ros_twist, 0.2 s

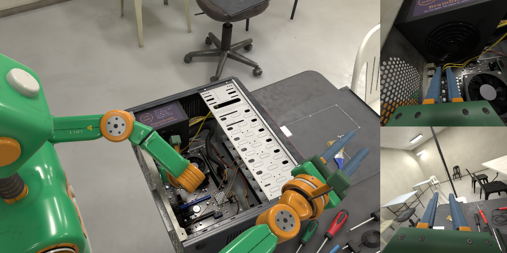R 632 -220 397, 96 28 -4, 23 -86 -45, 27. L 375 118 58, -4 73 -69, 99 -6 -12, 12. Camera 198 -420 908, 28 57 -77, 89 -45 0

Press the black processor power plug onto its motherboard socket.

right_twist: {linear: {x: 0.000, y: 0.000, z: 0.000}, angular: {x: 0.00, y: 0.00, z: 0.00}}
right_gripper: {position: 0.027}
left_twist: {linear: {x: -0.019, y: 0.018, z: -0.022}, angular: {x: 0.00, y: 0.00, z: 0.00}}
left_gripper: {position: 0.009}
